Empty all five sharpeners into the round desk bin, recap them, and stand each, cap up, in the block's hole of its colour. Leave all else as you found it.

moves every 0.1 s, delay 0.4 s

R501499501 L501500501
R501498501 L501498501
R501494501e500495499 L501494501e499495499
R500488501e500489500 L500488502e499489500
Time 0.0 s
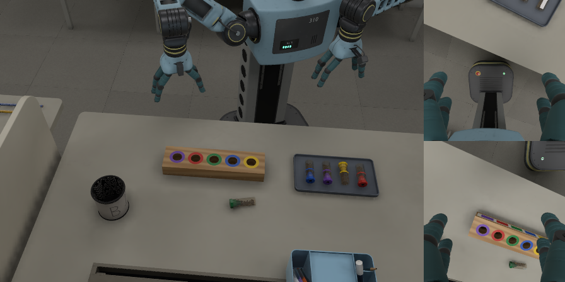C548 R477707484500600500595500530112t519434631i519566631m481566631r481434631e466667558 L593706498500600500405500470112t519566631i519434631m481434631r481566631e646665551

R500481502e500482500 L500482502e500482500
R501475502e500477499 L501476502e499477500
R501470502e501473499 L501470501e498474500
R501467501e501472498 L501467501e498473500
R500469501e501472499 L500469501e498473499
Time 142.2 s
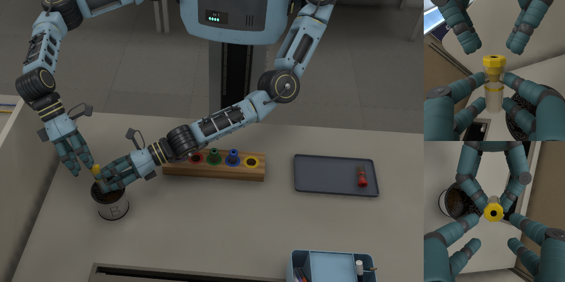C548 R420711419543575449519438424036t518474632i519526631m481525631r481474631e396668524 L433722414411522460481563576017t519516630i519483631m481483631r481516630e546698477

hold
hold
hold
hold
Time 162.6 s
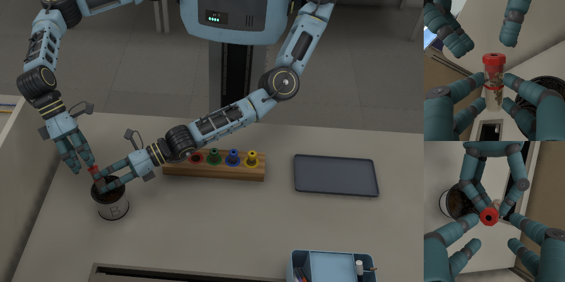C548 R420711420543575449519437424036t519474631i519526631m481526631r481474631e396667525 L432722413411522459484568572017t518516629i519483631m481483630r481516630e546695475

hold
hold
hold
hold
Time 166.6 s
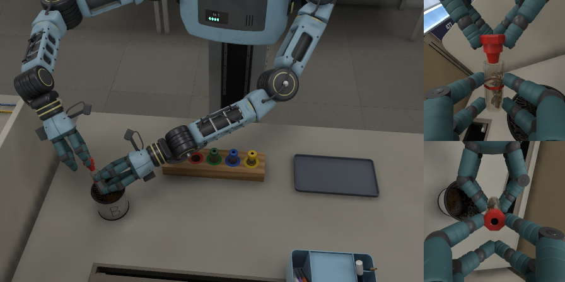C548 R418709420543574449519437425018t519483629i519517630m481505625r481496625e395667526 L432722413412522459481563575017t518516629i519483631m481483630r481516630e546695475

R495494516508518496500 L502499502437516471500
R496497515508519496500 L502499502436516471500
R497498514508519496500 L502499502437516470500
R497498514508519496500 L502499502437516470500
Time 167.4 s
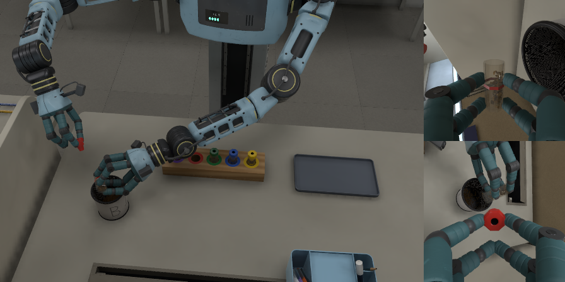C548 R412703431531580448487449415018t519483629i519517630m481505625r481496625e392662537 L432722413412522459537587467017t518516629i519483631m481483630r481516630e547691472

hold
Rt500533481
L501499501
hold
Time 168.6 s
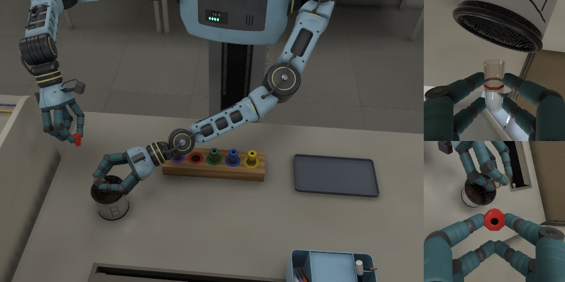C548 R411702435524582448468456416018t519483629i519517630m481505625r481496625e392662540 L432721413412522459547534418017t518516629i519483631m481483630r481516630e547690472

hold
hold
hold
hold
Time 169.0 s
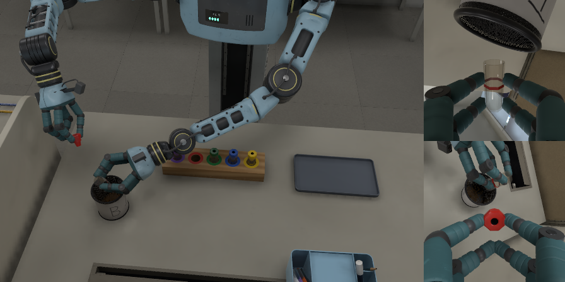C548 R411702435524582448468456416018t519483629i519517630m481505625r481496625e392662540 L433721414412522459547534418017t518516629i519483631m481483630r481516630e548691471

hold
hold
hold
R503499500 L501499501521495510500
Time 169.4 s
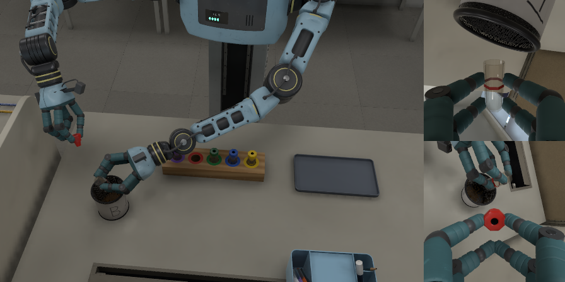C548 R411702435524582448468456416018t519483629i519517630m481505625r481496625e392662540 L433721414412522459547534418017t518516629i519483631m481483630r481516630e548691471

R505499498 L501499501541490519500
R508499494i500452460 L501499501557486527500
R510499491 L502499501562484529500
R512500488 L502499501563484530500
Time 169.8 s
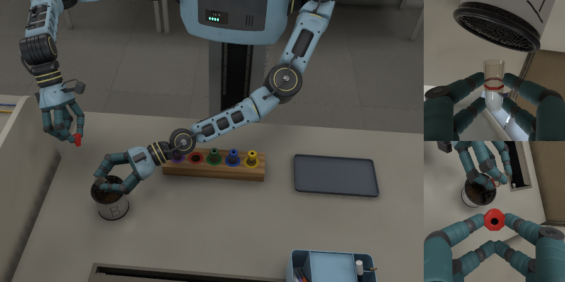C548 R411702435524582448468456416018t519483629i519517630m481505625r481496625e392662540 L433721414412522459547535419017t518516629i519483631m481483630r481516630e548691471

R513501486 L502499502563484530500
R513504485e504501481 L501499502563484530500
R513506485e504499483 L501499502564484529500
R512509486e504500484 L501499502564484530500
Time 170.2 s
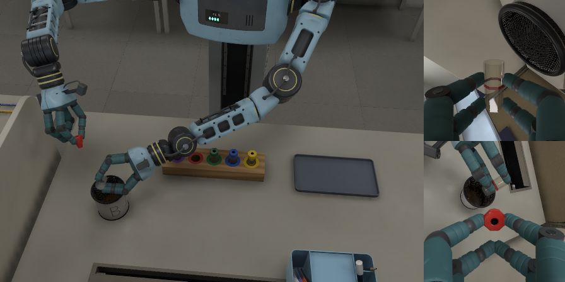C548 R413702432524582448469456416018t519483629i519517630m481505625r481496625e392662537 L433721413412522459538586465017t518516629i519483631m481483630r481516630e547692472

R512511487e505504484 L502498502560485528500e497509508
R510513488 L502499502543489520500
R508514490 L502498502523494511500
R506513491
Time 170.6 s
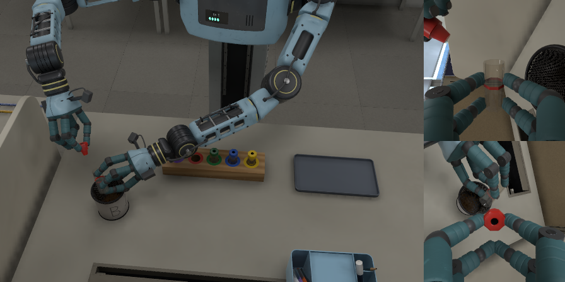C548 R417704427524582448468456416018t519483629i519517630m481505625r481496625e393662531 L433721413412523459505592539017t518516629i519483631m481483630r481516630e547694474

R504512493
R503510495
R503508496
R503505496499497502500
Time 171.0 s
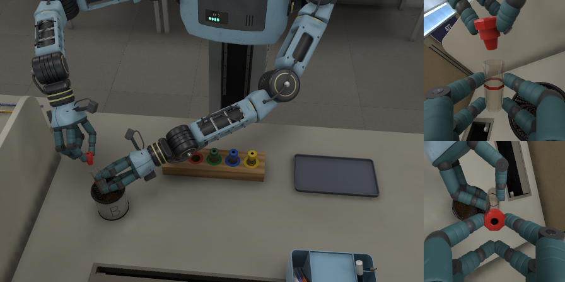C548 R420709423524582448469456416018t519483629i519517630m481505625r481496625e395664527 L433722413412523459481563575017t518516629i519483631m481483630r481516630e546696476

R503503497498493504500
R503501497496488508500
R503499497495484510500
R503497497494482512500
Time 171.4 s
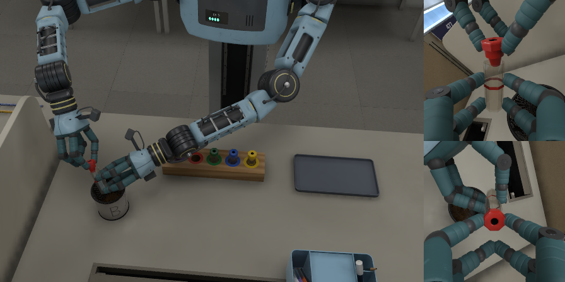C548 R421712421524582448469456416018t519483629i519517630m481505625r481496625e396665525 L433721413412522459481562576017t518516629i519483631m481483630r481516630e546696476

R504496497494481512500
R503497497494480510500
R502499497493480506500
R501501496493481502500
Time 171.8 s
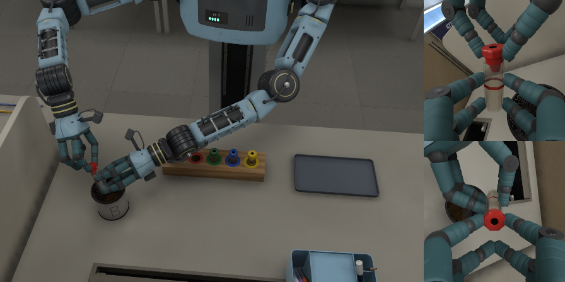C548 R421713420524582448485450415018t519483629i519517630m481505625r481496625e396666524 L433722413412522459481563576017t518516629i519483631m481483630r481516630e546696476

R500503496493482498500
R500504496494485495500
R501505495495489493500
R502505496497493494500
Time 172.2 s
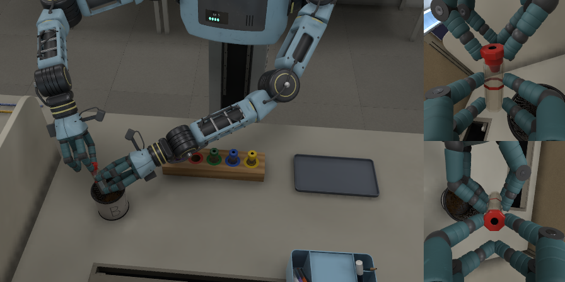C548 R422712418528581448509444418018t519483629i519517630m481505625r481496625e396667523 L433722413412522459481563576017t518516629i519483631m481483630r481516630e546696476

hold
hold
hold
Rt500533482i500452459
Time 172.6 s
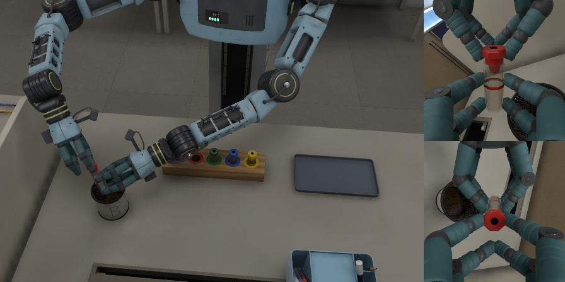C548 R421713417541575448519438424018t519483629i519517630m481505625r481496625e397669522 L433722413412523459481562576017t518516629i519483631m481483630r481516630e546696476

hold
hold
hold
hold
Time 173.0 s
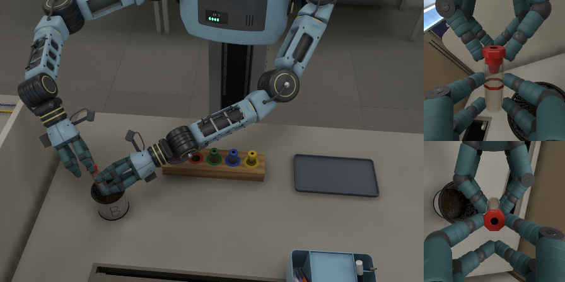C548 R421714417543574449520437425018t519483629i519517630m481505625r481496625e398670522 L433722413412523459481562576017t518516629i519483631m481483630r481516630e546696476

hold
hold
R502500501505506498500
R501498502509510497500
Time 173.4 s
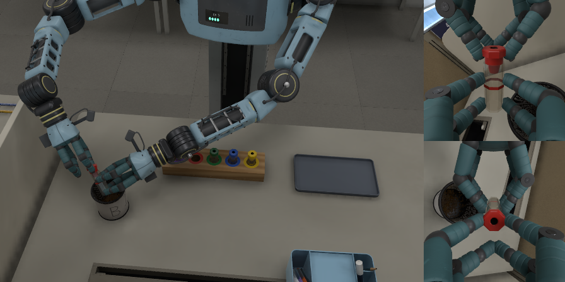C548 R421714417543574449520437425018t519483630i519517630m481505625r481496625e398670522 L433722413412523459481562576017t518516629i519483631m481483630r481516630e546696476

R500497502512514496500e502492492
R500496502513516496500
R500496503513517496500
R500496504513517496500
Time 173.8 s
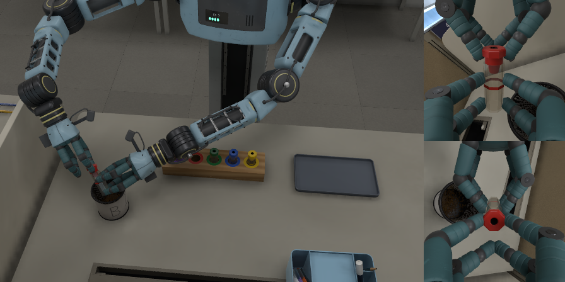C548 R421714417543575449517438423018t519483630i519517630m481505625r481496625e398669521 L433722413412523459481562576017t518516629i519483631m481483630r481516630e546696476

R500497505513517496500
R501498505513517497500
R501499506513517497500
R502499506511516498500
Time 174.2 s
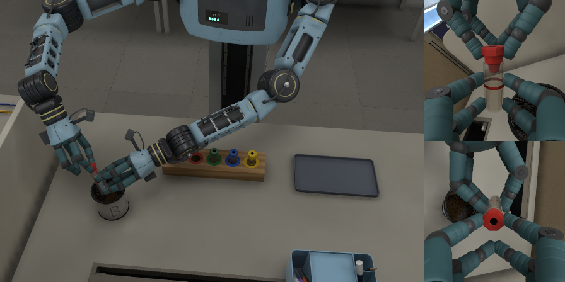C548 R421713418539580454501450414018t519482630i519516630m481505625r481496625e398667520 L433722413412523459481562576017t518516629i519483631m481483630r481516630e546696476

R502500504507508500500
R502501501502499502500
R503500497497490505500
R503498496494484507500
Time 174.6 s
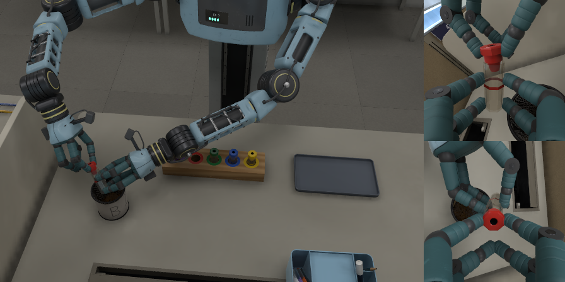C548 R420713419533585459482463409018t519482630i519516630m481505625r481496625e398665519 L433721413412522459481563576017t518516629i519483631m481483631r481516630e546696476

R503497495493481509500
R503496495492480509500
R503497496490480508500
R502499496488481505500
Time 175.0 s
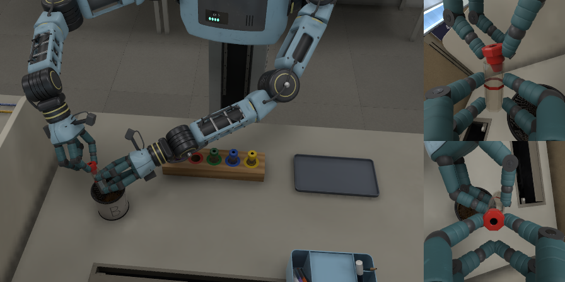C548 R421713419532587461484464408018t519482630i519516630m481505625r481496625e399665517 L433722413412522459481563576017t518516629i519483631m481483630r481516630e546696476

R502501497486484502500
R501503498486488499500
R501505499486492496500e496508509
R501506499488495495500e496506511
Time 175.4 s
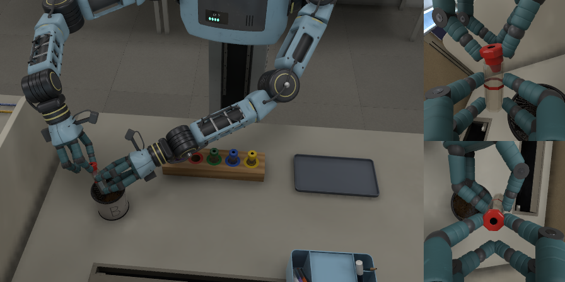C548 R421712418532586460509455411018t519482630i519516630m481505625r481496625e399666517 L433721413412522459481563576017t518516629i519483631m481483630r481516630e546696476

R502505499491497495500
hold
hold
hold
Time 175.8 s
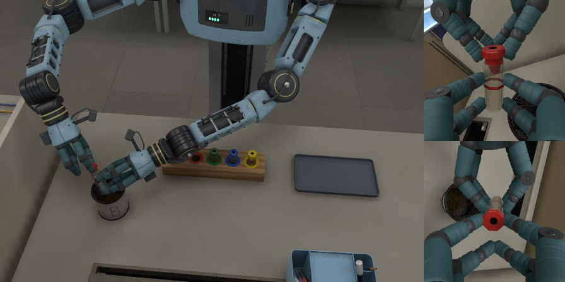C548 R421713417540579453520442421018t519482630i519516630m481505625r481496625e398668520 L433722413412523459481562576017t518516629i519483631m481483630r481516630e546696476

hold
hold
hold
hold
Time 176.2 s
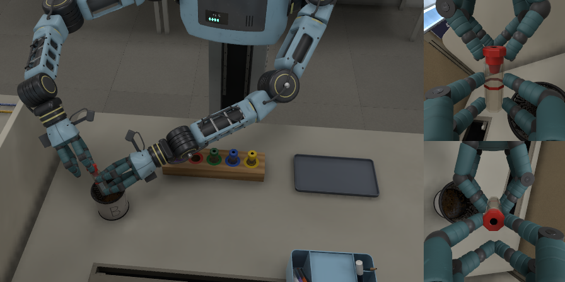C548 R421714417544574449520437425018t519482630i519516630m481505625r481496625e397669522 L433722413412523459481563576017t518516629i519483631m481483630r481516630e546697476

hold
hold
R502500501502507498500
R502499502503513496500
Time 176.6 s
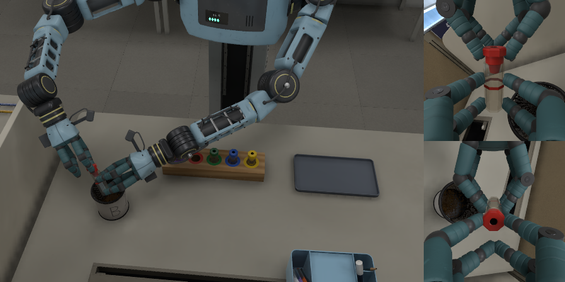C548 R421714417544574449519437425018t519482630i519516630m481505625r481496625e397669522 L433722413412523459481563576017t518516629i519483631m481483630r481516630e546697476

R501497503503518495500
R501496504503519494500
R501496504503520493500
R501497505503520492500
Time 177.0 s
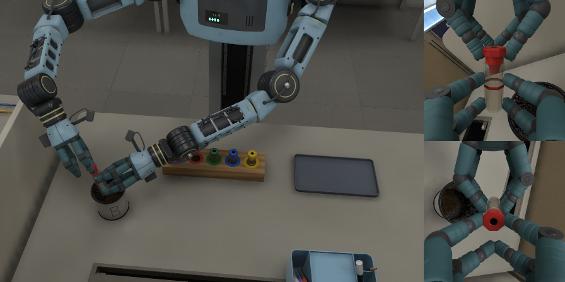C548 R421714417543574448516438424018t519482630i519516630m481505625r481496625e397668522 L433722413412523459481563576017t518516629i519483631m481483631r481516630e546697476

R501499506503520492500
R501500507503520492500
R502500507502520492500
R502501507502518493500
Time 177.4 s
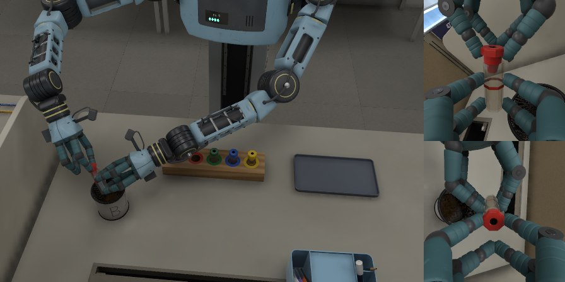C548 R421713418536574443496440420018t519482630i519516630m481505625r481496625e395667526 L433721413412522459481562576017t518516629i519483631m481483630r481516630e546697476

R502501504500510497500
R502501501498501502500
R503500499496492508500
R503499499495487512500
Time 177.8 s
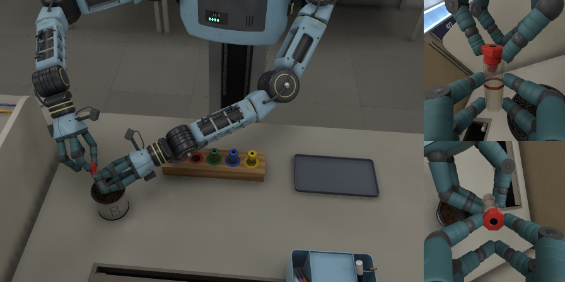C548 R421713420529573438472444422018t519482630i519516630m481505625r481496625e394667530 L433721413412522459481563576017t518516629i519483631m481483631r481516630e546697476

R503498500494484514500
R503498500494483515500
R503498499495481513500
R502499497497480511500
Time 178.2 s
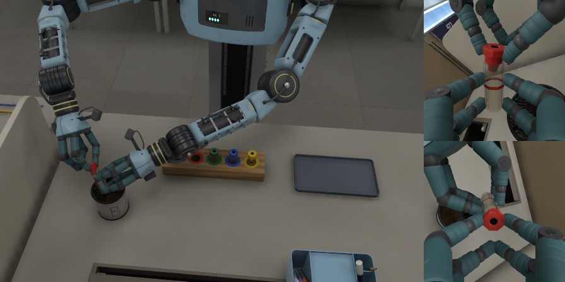C548 R421713420527572436473442423018t519482630i519516630m481505625r481496625e394667531 L433722413412523459481563576017t518516629i519483631m481483631r481516630e546697476

R501500495499480507500
R501501494501481503500
R501502494503484499500
R501503494504487497500e509502478
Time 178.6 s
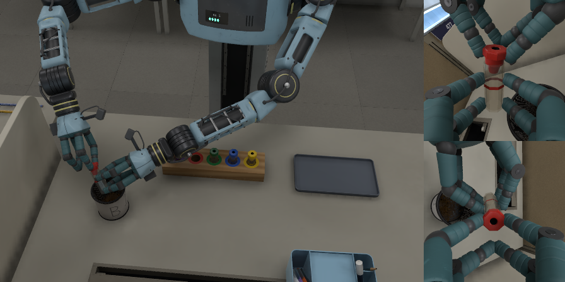C548 R422713419528572437499434424018t519482630i519516630m481505625r481496625e394667529 L433722414412522459481563575017t518516629i519483631m481483631r481516630e546697476

R501502496503492497500
R501501498
hold
hold
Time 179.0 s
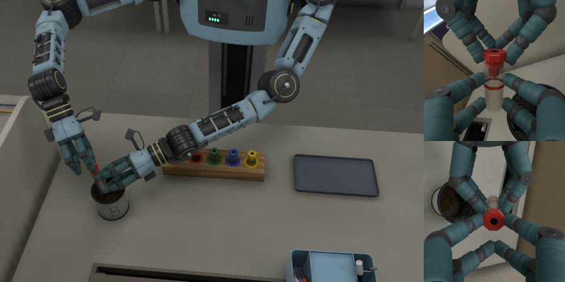C548 R422714417538574445516436425018t519482630i519516630m481505625r481496625e397669523 L433722413412522459481563575017t518516629i519483631m481483631r481516630e546697476

R501499501500500500500
hold
hold
hold
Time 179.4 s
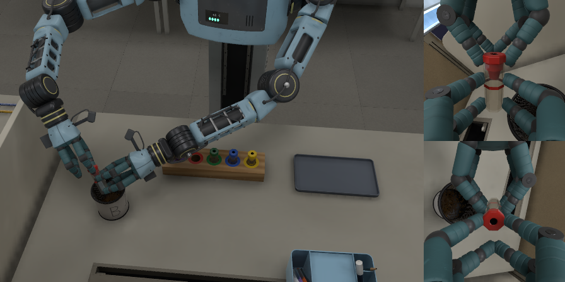C548 R422714416543574449519437425018t519482630i519516630m481505625r481496625e397668522 L433722413412523459481563575017t518516629i519483631m481483630r481516630e546696476

hold
hold
hold
hold
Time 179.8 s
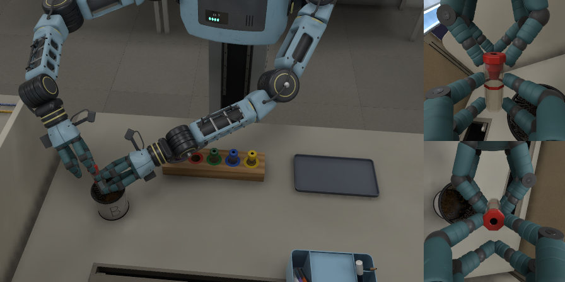C548 R422714417543574449519437425018t519482630i519516630m481505625r481496625e397668521 L433722413412523459481563575017t518516629i519483631m481483630r481516630e546696476

Rt500520491i501469482m500480487r500520487
Rt500502499i500497499m500498499r500502499
Rt500498500i500502500m500502500r500498500
Rt500496500i500504500m500504500r500496500
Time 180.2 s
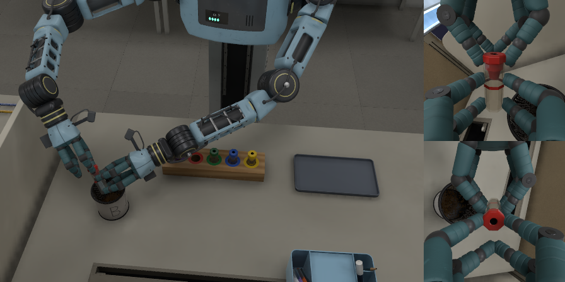C548 R422714417543574449519437425018t519482630i519516630m481505625r481496625e397668521 L433722413412523459481563575017t518516629i519483631m481483631r481516630e546696476

Rt500495500i500505500m500509501r500491501
Rt500494500i500506500m500512503r500488503
Rt500498501i500504501m500512504r500487504
Rm500510504r500490504
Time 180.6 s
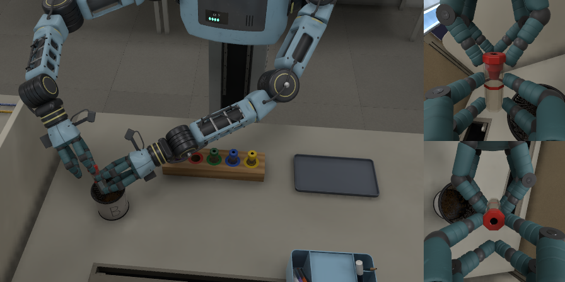C548 R422714417543574449519437425023t519480630i519519630m481507626r481493626e397668521 L433722413412523459481563576017t518516629i519483631m481483630r481516630e546696476

R500497502r500493503
R497492506m500504501
R495488508m500503501r500497501
R496489507r500498500
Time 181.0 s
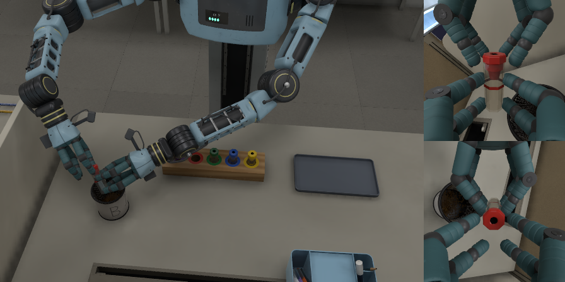C548 R422714416543574449519437425033t519475631i519524631m481519629r481482629e397668521 L433721413412522459481563576017t518516629i519483631m481483631r481516630e546696476

hold
R500497502
hold
Rt500511500i500489500m500489500r500511500
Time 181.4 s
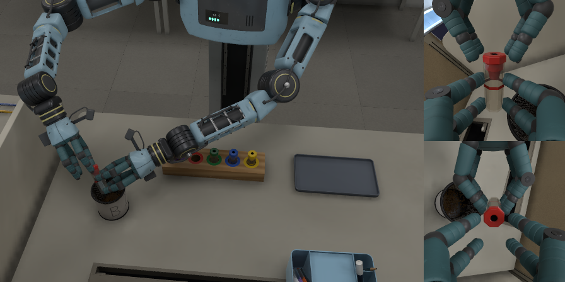C548 R420712418543574449519437425033t519476631i519525631m481524631r481477631e396667523 L433721413412522459481563576017t518516629i519483631m481483631r481516630e546696476

Rt500508498i500488497m500488497r500512497
Rt500503500i500497500m500497500r500503500
Rt500504500i500495500m500495500r500504500
Rt500507498i500489497m500489497r500510497
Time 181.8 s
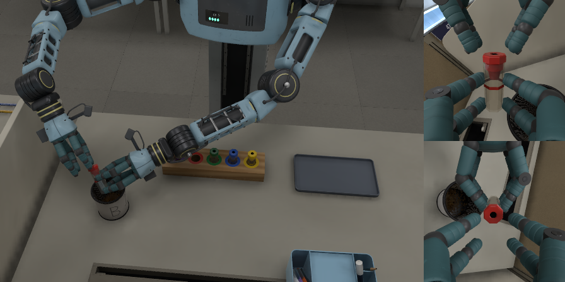C548 R420711418543574449519437425032t519476631i519525631m481524631r481476631e396667524 L433722413412522459481563576017t518516629i519483631m481483631r481516630e546696476

Rt500521490i500469483m500469483r500531483
Rt500503499i500495499m500495499r500505499
Rt500511496i500484492m500484492r500516492
R503502499t500494503i500507504m500506503r500494503
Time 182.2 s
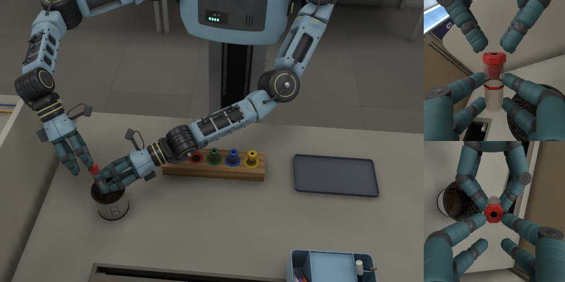C548 R420711418543574449519437425016t519484631i519516631m481516631r481484631e396667524 L433721413412522459481563576017t518516629i519483631m481483631r481516630e546696476

R507508495t500495503i500509504m500508503r500493503 L501497503
R509512492 L500496504
R510512492t500495502r500495502 L498493506
R509511493t499495503i500508503 L496490507
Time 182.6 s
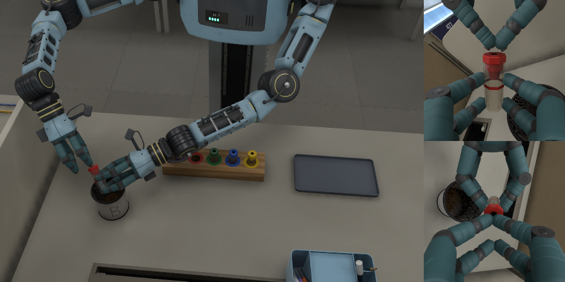C548 R420711418543574449519437425000t519493628i519504627m481505628r481494627e396667523 L433721413412522459481563576017t518516629i519483631m481483631r481516630e546696476

Rt499494503m500500501r500499501
R505506498t499498502i500502501m500497499r500503499 L495489508
R502500502t500502500i500494498m500489496r500511496 L496492507
R500496505t500507498i500488495m500483493r500517493 L498494505
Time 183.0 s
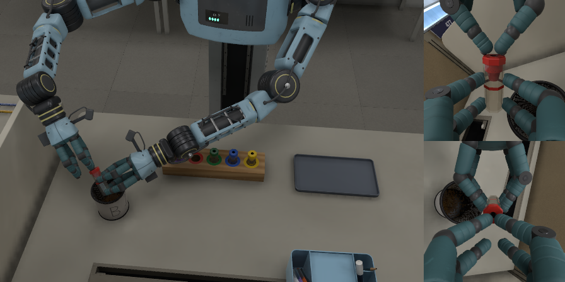C548 R421713417544574449519437425001t519490629i519508629m481513630r481487630e397668522 L434723413412524458481563576017t518516629i519483631m481483631r481516630e546698476

R499494506t500506498i500489495m500487494r500513494 L499495504
R499494504t500503499i500494497m500493497r500507497
R499495503t500495501i500504501m500503500r500497500
Rt500486502i500516503m500515502r500485502
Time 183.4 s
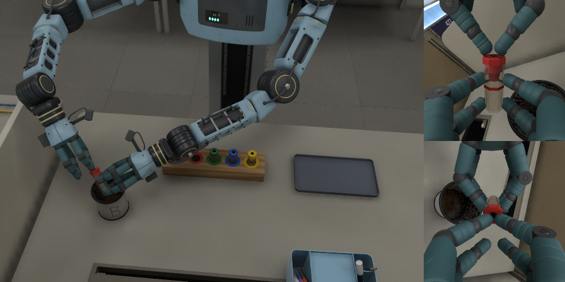C548 R421713417544574449519437425000t519491629i519507628m481508629r481492629e397668522 L433722413412524458481562576017t518516629i519483631m481483631r481516630e546697476

Rt500482502i500521503m500520502r500481502
Rm500517502r500483502
hold
hold
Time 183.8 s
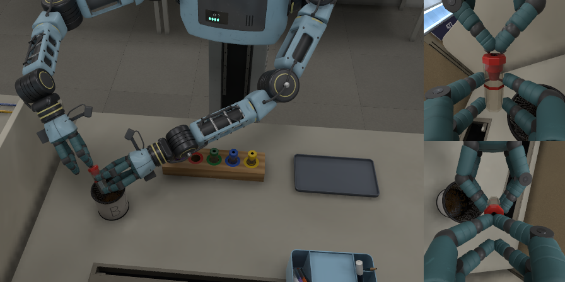C548 R420711418543574449519437425000t519490629i519506628m481507629r481493628e396668523 L433722413412522459481563576017t518516629i519483631m481483631r481516630e546696476

hold
hold
hold
hold
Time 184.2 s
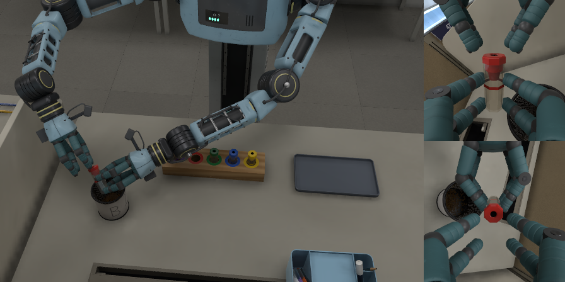C548 R420711418543574449519437425034t519474631i519525631m481525631r481475631e396668523 L433722413412522459481563576017t518516629i519483631m481483631r481516630e546696476

L502498503
hold
hold
hold
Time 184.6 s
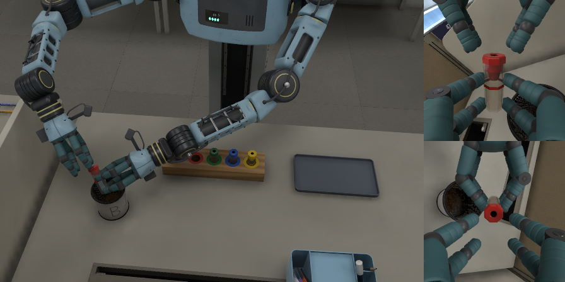C548 R420711418543574449519437425036t519474631i519526631m481526631r481474631e396668523 L433722413412522459481563576017t518516629i519483631m481483631r481516630e546696476

hold
hold
hold
hold
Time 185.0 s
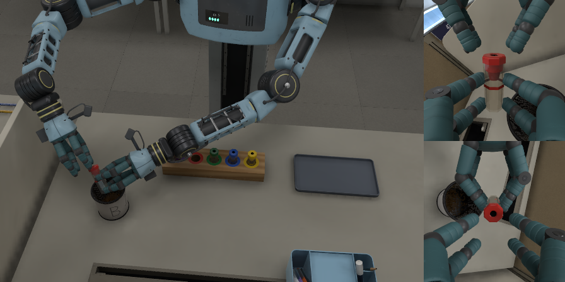C548 R420711418543574449519437425036t519474631i519526631m481526631r481474631e396668523 L433721414412522459481563576017t518516629i519483631m481483631r481516630e546697476

hold
hold
R502499501
R505503500
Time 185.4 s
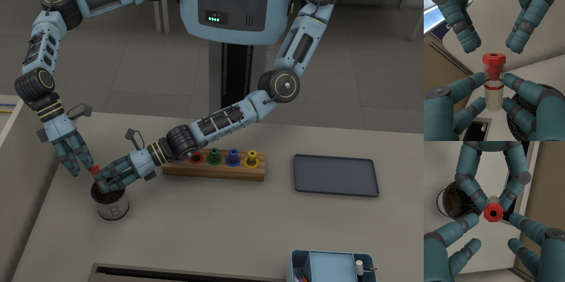C548 R420711418543574449519437425036t519474631i519526631m481526631r481474631e396668523 L433721414412522459481563576017t518516629i519483631m481483631r481516630e546697476

R507506498501499500500
R508507497
R507506497
R504504498
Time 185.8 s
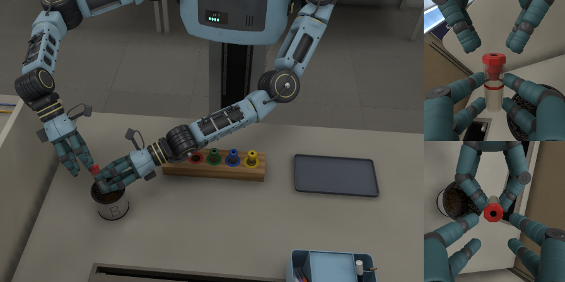C548 R420711418543574449519437425036t519474631i519526631m481526631r481474631e396668523 L433721414412522459481563576017t518516629i519483631m481483631r481516630e546697476

hold
hold
Rt500505500i500495500m500495500r500505500
R502499501t500511500i500489500m500489500r500511500
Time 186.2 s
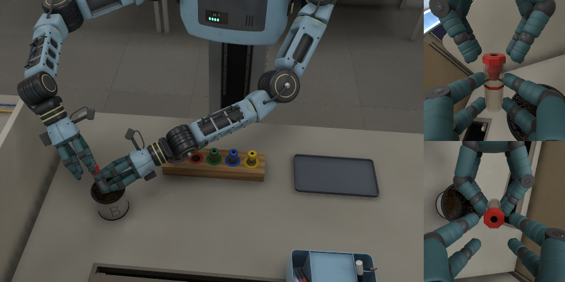C548 R422714417544575450520438424036t519474631i519526631m481526631r481474631e397669522 L433721413412522459481563576017t518516629i519483631m481483631r481516630e546697476

Rt500511500i500489500m500489500r500511500
Rt500503499i500495499m500495499r500505499
Rt500513494i500478490m500480491r500520491
Rt500526485i500460474m500464476r500536476
